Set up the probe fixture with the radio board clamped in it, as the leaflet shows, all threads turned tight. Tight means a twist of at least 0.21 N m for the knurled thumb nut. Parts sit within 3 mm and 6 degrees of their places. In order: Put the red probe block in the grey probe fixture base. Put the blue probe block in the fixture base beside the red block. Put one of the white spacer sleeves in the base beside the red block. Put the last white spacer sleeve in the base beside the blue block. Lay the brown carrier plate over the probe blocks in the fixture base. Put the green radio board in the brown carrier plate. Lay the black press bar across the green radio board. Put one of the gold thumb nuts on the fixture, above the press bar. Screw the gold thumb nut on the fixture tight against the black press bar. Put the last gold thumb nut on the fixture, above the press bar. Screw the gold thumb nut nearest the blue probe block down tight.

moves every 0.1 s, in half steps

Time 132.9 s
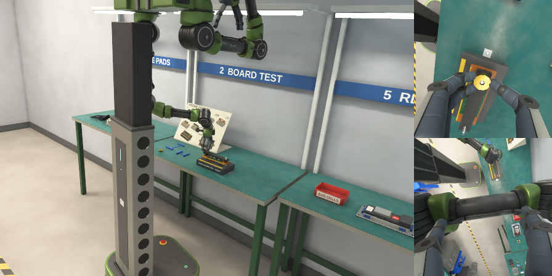C518 R525487621500600500579500562126t500425646i512574647m488574647e561511651 L512667695499600499554501584019t500519644i512480646m488484646e419594678

L496498498501626498500i500510497m500507498
L496498498502612496500t500490497i500508498m500506498
L497498501502554496500t500496499i500503499m500502499
L497498501502484496500t500501500i500499500m500499500
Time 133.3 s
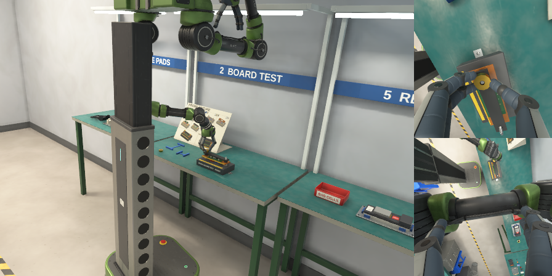C518 R524487621500600500579500562126t500425646i512574647m488574647e561511651 L511667695499600500589501546021t500519645i512480646m488483646e412594677

L497498501501424498500t500502500i500498500m500498500
L497498501500390500500t500503500i500497500m500497500
L498498504501372498500
L499498502501366498500i500499500
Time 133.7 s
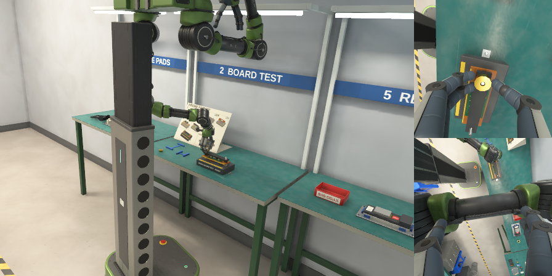C518 R524487621500600500579500562126t500425646i512574647m488574647e561511651 L511667695499600499546501589027t500523645i512477646m488480646e417594678

L500498500501364498500
L500498500500364500500t500499500
L498498499502364501500t500499501m500499501
L498498499501364503500t500496499i500503499m500503499
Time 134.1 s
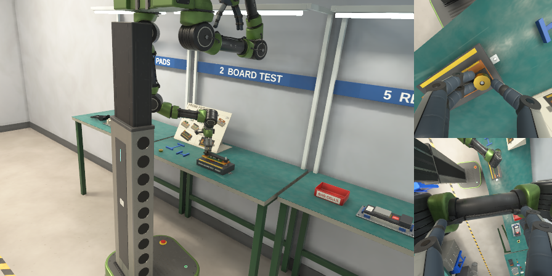C518 R524487621500600500579500562126t500425646i512574647m488574647e561511651 L511667696501600500469501595027t500522645i512478646m488479646e429594678

L496498498501396503500t500487495i500510497m500510497
L498498499499478502500t500479491i500517495m500518494
L498498499500560500500t500482493i500514496m500514496
L498498499500612500500m500512496
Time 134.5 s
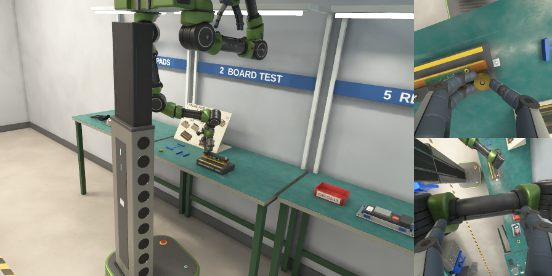C518 R525487621500600500579500562126t500425646i512574647m488574647e561511651 L511667696500600500453500588019t500519644i512481645m488484645e434594678

L498496499500630500500t500484494m500510496
L498498499502636501500t500486495i500512497m500510497
L498498499503638499500t500487495i500511497m500509497
L498498499501638498500t500487496i500510497
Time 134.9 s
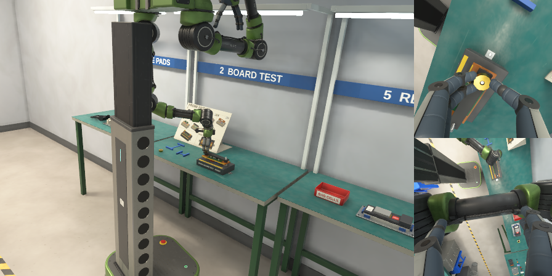C518 R524487621500600500579500562126t500425646i512574647m488574647e561511651 L511667695499600499537501593019t500519644i512481646m488484645e422594678

L498498499501634498500t500488496m500508497
L498498499501626498500t500489496i500509497m500507498
L498498499502612496500t500491497i500507498m500506498
L497498501500554496500t500496499i500503499m500502499
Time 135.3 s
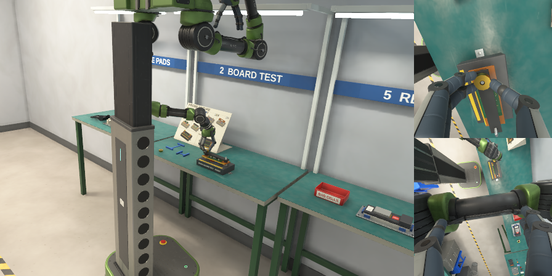C518 R524487621500600500579500562126t500425646i512574647m488574647e561511651 L511667695499600500588501547020t500519644i512481646m488484646e413594677

L497498501500484496500t500501500i500499500m500499500
L497498501501424498500t500502500i500498500m500498500
L499498502500390500500t500502500i500497500m500498500
L499498502500372500500m500498500
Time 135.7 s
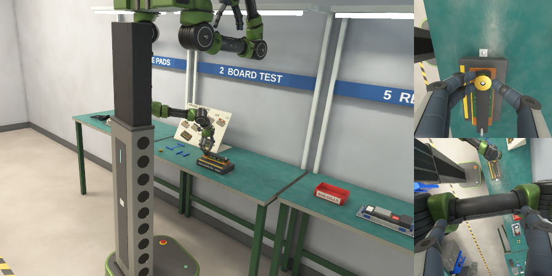C518 R524487621500600500579500562126t500425646i512574647m488574647e561511651 L511667695499600499563501578026t500523645i512479646m488481646e414594677

L499498502501366498500
L500498500503364499500
L498498499502362501500
L498498499502362501500
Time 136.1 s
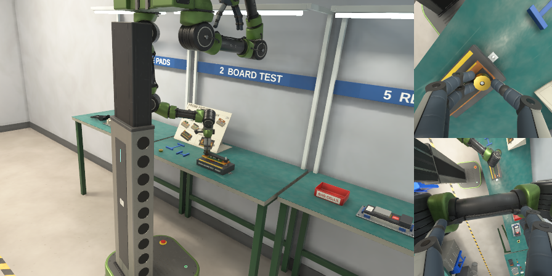C518 R524487621500600500579500562126t500425646i512574647m488574647e561511651 L511667695501600500488500599027t500523645i512478646m488480646e426594678

L498498499500362500500m500498500
L497498501499380502500
L496498500499422502500t500501500m500498500
Lt500502500i500499500m500498500
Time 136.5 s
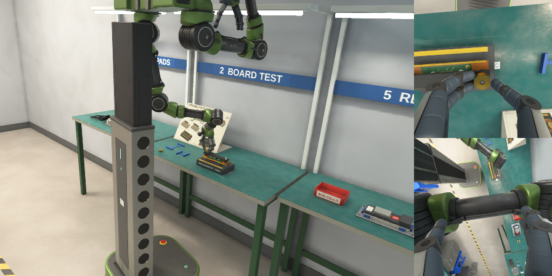C518 R525487621500600500579500562126t500425646i512574647m488574647e561511651 L511667696501600500433500574028t500523645i512477646m488478646e437593679

L496498498t500502501
L498498499500498500500
Lm500499501
hold
L500498500500502500500t500497500i500501501m500501501
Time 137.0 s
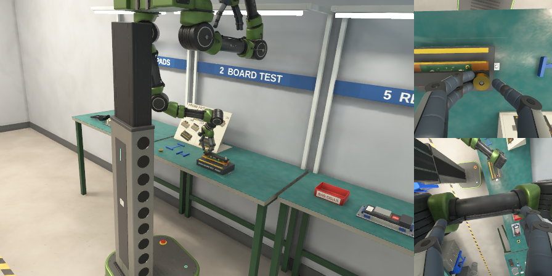C518 R524487621500600500579500562126t500425646i512574647m488574647e561511651 L511667696500600500431500572031t500525646i512477646m488476647e438593679

L501498498500536500500t500495500i500504501m500505500
L501500498500578500500
L498500499500614500500t500497499i500502499m500503499
L497500501500630500500t500493497i500504498m500504498
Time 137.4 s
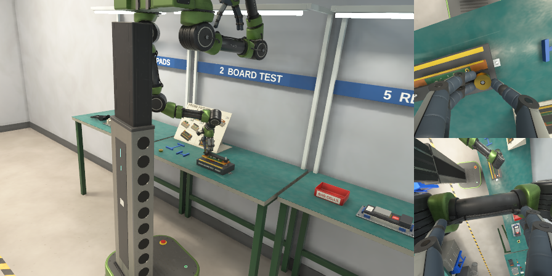C518 R525487621500600500579500562126t500425646i512574647m488574647e561511651 L511667695500600499460500592024t500521646i512479647m488480647e433594678

L497498501501636498500t500498500i500502500m500501500
L498498499501636498500t500499500i500501500
L498498499501636498500t500495498i500504499m500504499
L498498499501636498500t500490496i500507497m500508497
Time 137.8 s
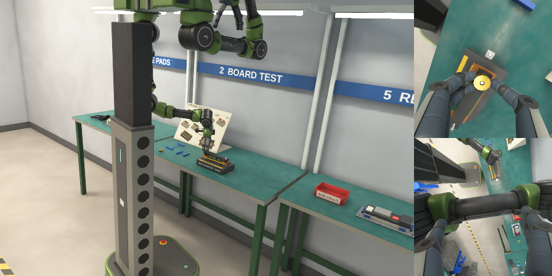C518 R524487621500600500579500562126t500425646i512574647m488574647e561511651 L511667695499600499537501593023t500520645i512481646m488481647e420594678

L499498497501628498500t500491497i500506498m500507498
L499498497501620498500m500507498
L498498499502586496500t500495499i500503500m500504499
L498498499499518497500t500499500i500501500m500501500
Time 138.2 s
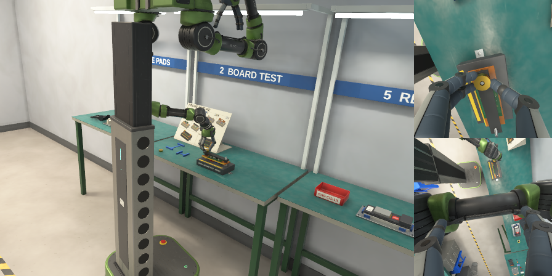C518 R525487621500600500579500562126t500425646i512574647m488574647e561511651 L511667695499600500588501547021t500520645i512482646m488481646e412594677

L498498499499452497500t500501500i500499500m500499500
L498498499498404499500t500502500i500497500m500497500
L499498502501380498500t500503500i500496500m500497500
L499498502503368499500
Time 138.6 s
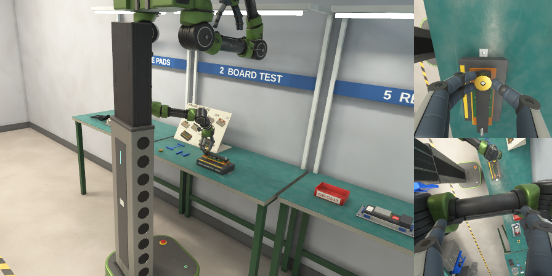C518 R524487621500600500579500562126t500425646i512574647m488574647e561511651 L511667695499600499563501578026t500523645i512480646m488479646e415594678

L499498502503364499500
L500498500502362501500i500499500m500499500
L498498499500362500500t500498500i500501500m500502500
L498498499500364500500t500496499i500502500m500503499
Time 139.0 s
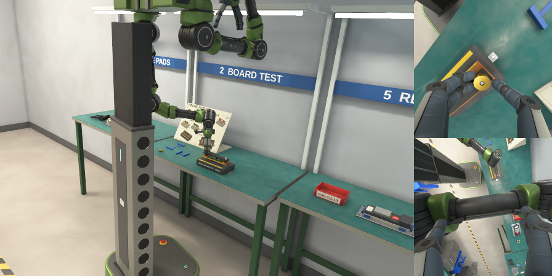C518 R524487621500600500579500562126t500425646i512574647m488574647e561511651 L511667696501600500488500599029t500524645i512478646m488478647e428594678

L496498498499368502500t500499500i500501500m500501500
L498498499501404503500t500496500i500504500m500504500
L498498499501456503500t500501500
L497498501500522500500t500501500i500504500m500504500
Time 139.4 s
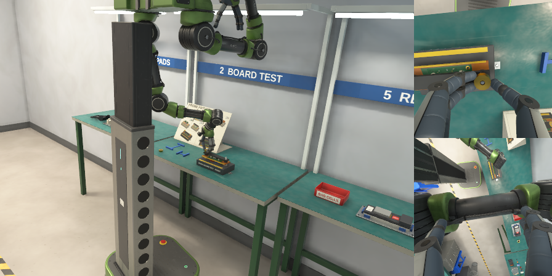C518 R525487621500600500579500562126t500425646i512574647m488574647e561511651 L511667695500600500434500576023t500521645i512480646m488481646e438593678

L498498499500578500500i500499500m500505500
L497500501500612500500t500491497i500505498m500505498
L497500501500628500500t500481493i500513495m500512495
L497500501500634500500t500473488i500520492m500518492
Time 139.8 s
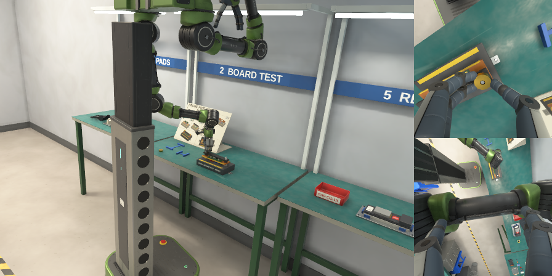C518 R525487621500600500579500562126t500425646i512574647m488574647e561511651 L511667695500600499481501598020t500520644i512482646m488484646e430594678

L498498499503634499500t500476489
L496498498503634499500m500519492
L496498498501634498500
L496498498501630498500
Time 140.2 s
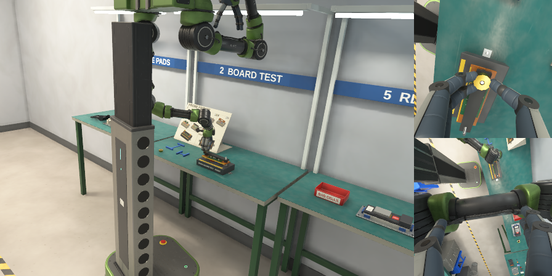C518 R525487621500600500579500562126t500425646i512574647m488574647e561511651 L512667695499600499555501583018t500519644i512482646m488484646e417594678

L496498498501622498500
L497496501502596496500t500487495i500511496m500510496
L497496501502554496500t500499500i500501500m500501500
L497498501502502496500t500501500i500499500m500499500
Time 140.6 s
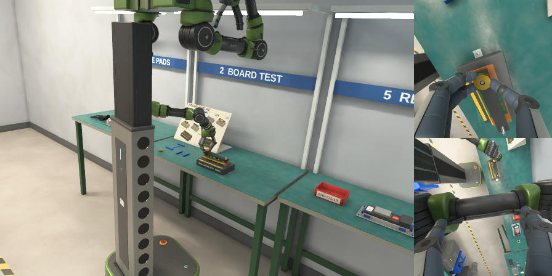C518 R525487621500600500579500562126t500425646i512574647m488574647e561511651 L511667695499600500591501542019t500519644i512482646m488484646e412594677

L498498504501450498500t500502500i500497500m500498500
L498498504498410499500t500502500i500497500m500497500
L499498502498386499500
L499498502501374498500
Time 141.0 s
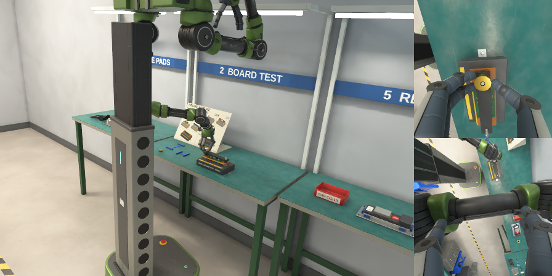C518 R524487621500600500579500562126t500425646i512574647m488574647e561511651 L511667695499600499569501572026t500523645i512479646m488480646e415594677

L500498500503370499500
L500498500503368499500
L500498500502366501500t500499499
L498498499502366501500t500497501i500503501m500499500
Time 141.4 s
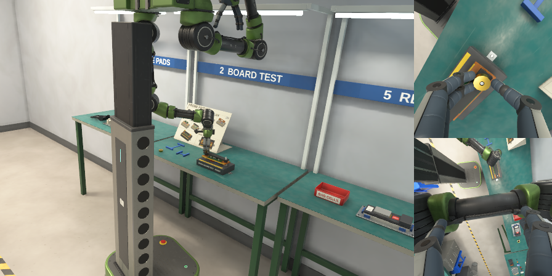C518 R524487621500600500579500562126t500425646i512574647m488574647e561511651 L511667696501600499500501600026t500523645i512478646m488479646e426594678

L498498499500366500500t500498500i500502500m500503500
L496498498499378502500t500491498i500507498m500508498
L496498498499422502500t500482493i500514495m500516495
L498498499501478503500t500477489i500518493m500519493
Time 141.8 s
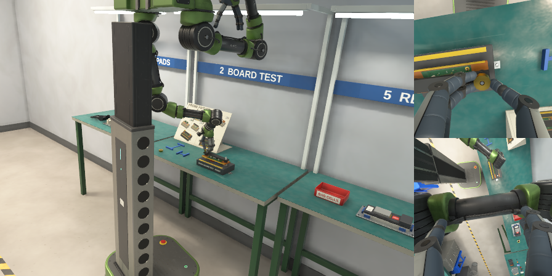C518 R525487621500600500579500562126t500425646i512574647m488574647e561511651 L511667696501600500436500577020t500519644i512481646m488483646e437593678

L498498499500546500500m500517493
L500498500500596500500t500478489i500520492m500519492
L500496500500626500500t500480492i500517494m500517494
L501496498500638500500t500478490i500519493m500519493
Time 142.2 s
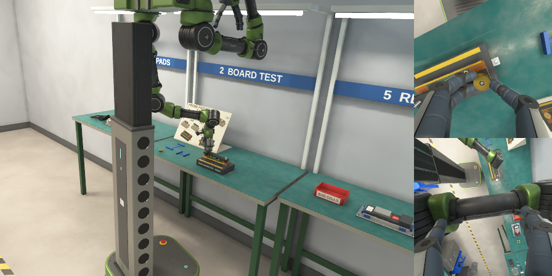C518 R524487621500600500579500562126t500425646i512574647m488574647e561511651 L511667696500600499471501596018t500518644i512482646m488484646e431594678

L499496497501642498500t500480492i500517494m500517494
L499498497501638498500t500478489i500519492m500518492
L498496499503622499500
L498496499504602497500
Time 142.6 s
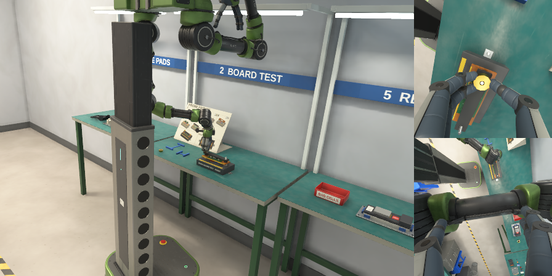C518 R524487621500600500579500562126t500425646i512574647m488574647e561511651 L511667695499600499540501592018t500518644i512482646m488484646e419594678

L498496499502588496500t500478490
L498496499501578498500
L498496499501562498500
L498496499501546498500
